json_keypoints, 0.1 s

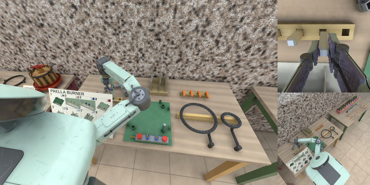R 687 3 120, 0 0 -100, 1 -100 0, 15. Base. Camera 62 -330 785, 68 13 -72, 15 -99 -3
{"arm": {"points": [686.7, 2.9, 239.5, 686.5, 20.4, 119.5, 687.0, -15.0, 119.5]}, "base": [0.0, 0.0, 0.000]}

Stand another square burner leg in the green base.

{"arm": {"points": [685.7, -22.9, 250.9, 686.2, -12.6, 131.0, 685.3, -32.6, 130.9]}, "base": [-0.2, 0.0, 0.000]}
